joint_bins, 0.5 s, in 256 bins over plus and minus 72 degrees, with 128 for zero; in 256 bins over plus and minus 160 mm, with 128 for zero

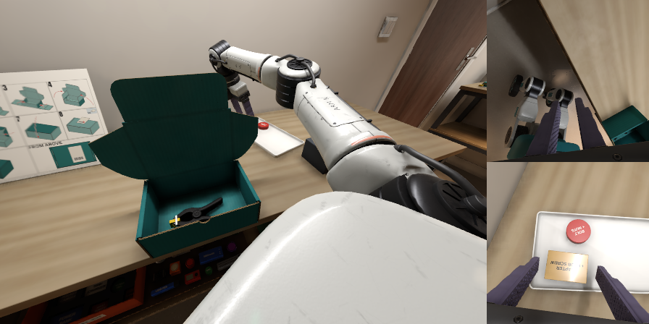R joints 107 42 -109 36 -99 100 100, 542 -585 60, -13 -35 -93, -94 34 0, 97. L joints 108 49 -85 70 -56 110 -108, 475 268 151, -18 -43 -88, 66 -72 21, 26. Torso joints 197. Base. Head -50 39. Camera 125 -66 357, 50 -60 -63, -77 -64 0

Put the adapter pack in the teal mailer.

123 133 128 135 128 122 131 194 128 128 128 128 128 128 128 52 128 128 128 128 128 128
